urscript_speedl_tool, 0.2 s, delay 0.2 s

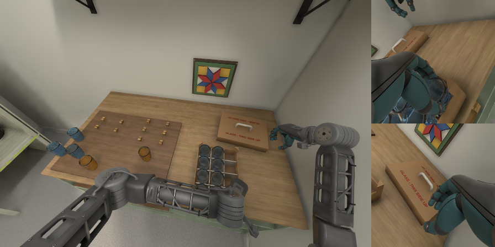R 413 538 341, 0 100 0, -17 0 99, 34, tips 15 22 124, 23 71 125, 6 71 125, -10 41 67. L 199 632 142, 0 100 1, -64 0 -77, 51, tips 15 -12 125, 24 -78 125, 6 -79 125, -10 -43 56. Base. Camera 1573, 0 76 64, 100 0 0

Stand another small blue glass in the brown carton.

speedl(in_tool([0.000, 0.000, 0.000, 0.00, 0.00, 0.00]), a=5) # right
rq_move(165) # right
set_thumb([0.000, 0.000, 0.000]) # right
set_index([0.000, 0.000, 0.000]) # right
set_middle([0.000, 0.000, 0.000]) # right
set_ring([0.000, 0.000, 0.000]) # right
speedl(in_tool([-0.034, 0.017, -0.088, 0.00, 0.00, 0.00]), a=5) # left
rq_move(66) # left
set_thumb([0.000, -0.007, 0.000]) # left
set_index([0.000, 0.008, 0.000]) # left
set_middle([0.000, 0.005, 0.000]) # left
set_ring([0.000, 0.005, 0.016]) # left
set_base([0.000, 0.000, 0.00])
